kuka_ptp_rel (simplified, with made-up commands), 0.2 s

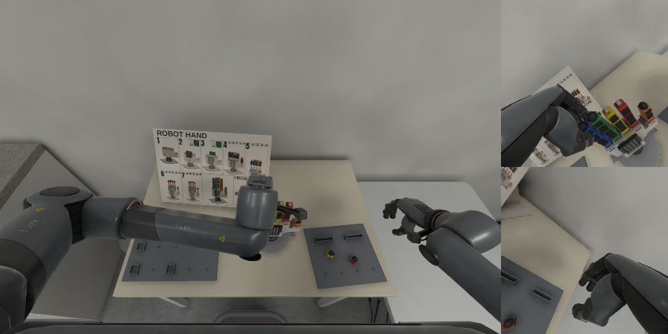R joints -36 59 -1 122 31 -39 29, 391 -424 178, -1 0 -100, 100 -1 -1, 33, tips 17 22 124, 26 71 125, 6 72 124, -13 40 67. L joints 47 35 -84 123 10 -90 96, 422 -36 243, 1 -1 -100, -100 5 -1, 17, tips 16 -30 123, 25 -64 124, 6 -63 124, -14 -43 56. Torso joints 853. Base. Head 0 53. Camera 123 0 800, 61 0 -79, 0 -100 0

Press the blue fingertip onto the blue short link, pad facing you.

R: PTP_REL {A1 0.04, A2 0.02, A3 -0.01, A4 -0.04, A5 0.05, A6 0.00, A7 -0.01}
R: GRIP(33.1)
L: PTP_REL {A1 -0.05, A2 -0.26, A3 -0.11, A4 -0.55, A5 -0.12, A6 0.30, A7 0.01}
L: GRIP(2.0)
